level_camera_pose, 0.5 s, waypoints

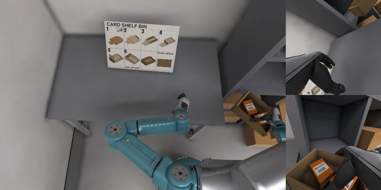R 622 1064 327, -41 80 43, 72 0 69, 96, tips 16 -24 117, 21 115 118, 4 115 120. L 179 1034 350, -24 93 28, -49 13 -86, 66, tips 15 -6 124, 21 -87 126, 4 -87 126. Base. Camera 1167, 0 93 37, 100 1 0
R655766332459580543572500569096t500500500i500500500m500500500 L545759337476593528451513414066t500500500i500500500m500500500 B500500500

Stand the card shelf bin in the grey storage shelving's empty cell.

R671766333476580554591500541096t498518506i498473506m501483503 L545759337476593528451513414067t500501500m500501500
